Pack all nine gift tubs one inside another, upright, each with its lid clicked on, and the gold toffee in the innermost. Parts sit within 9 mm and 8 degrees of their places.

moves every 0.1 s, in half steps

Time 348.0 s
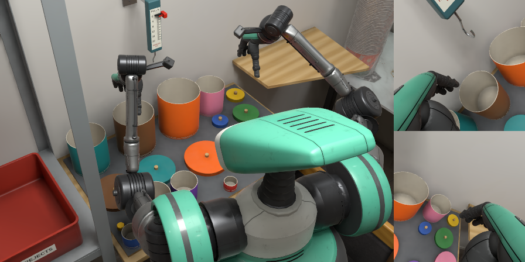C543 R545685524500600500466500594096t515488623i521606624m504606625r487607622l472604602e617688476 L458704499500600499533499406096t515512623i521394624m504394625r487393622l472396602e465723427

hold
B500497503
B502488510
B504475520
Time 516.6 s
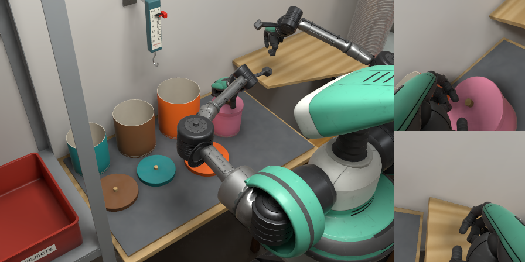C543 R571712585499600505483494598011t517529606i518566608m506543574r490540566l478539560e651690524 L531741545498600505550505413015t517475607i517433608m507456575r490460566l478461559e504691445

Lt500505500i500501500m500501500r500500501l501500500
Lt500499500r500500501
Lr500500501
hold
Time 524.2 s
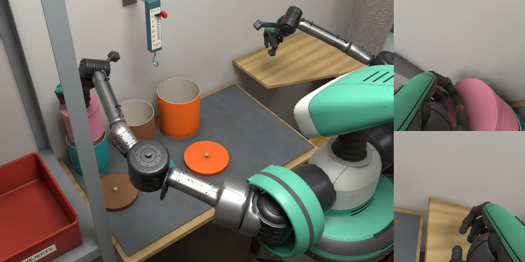C543 R570712585499600505483494598011t517529606i518566608m506543574r490540566l478539560e651690524 L415710498496600503586505450002t519466606i520442608m507455562r490457556l478458551e479681411

hold
hold
hold
hold
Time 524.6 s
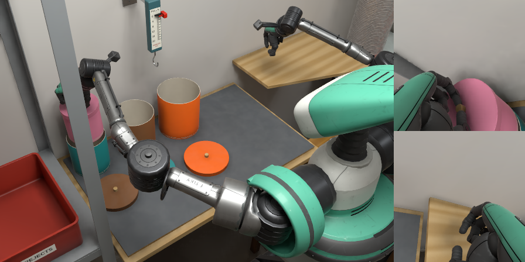C543 R570712585499600505483494598011t517529606i518566608m506543574r490540566l478539560e651690524 L415710498495600503586505450002t519466606i520442608m507455562r490457556l478458551e479681411

L501496497
hold
hold
L502496499
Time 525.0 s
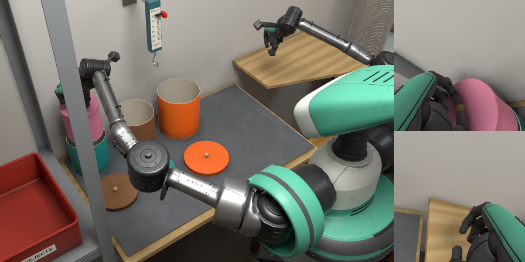C543 R570712585499600505483494598011t517529606i518566608m506543574r490540566l478539560e651690524 L415710498495600503586505450002t519466606i520442608m507455562r490457556l478458551e478681411

hold
hold
L501498497
L501500496
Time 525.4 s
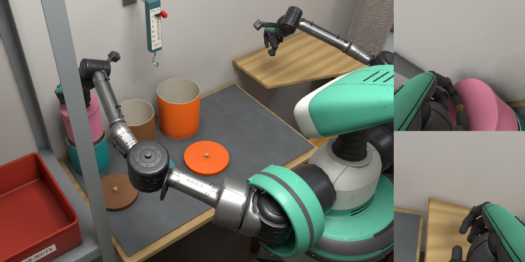C543 R570712585499600505483494598011t517529606i518566608m506543574r490540566l478539560e651690524 L415711498495600503586505450002t519466606i520442608m507455562r490457556l478458551e478681411

L500502494t501489495
L500502494
L501502496
L501502497
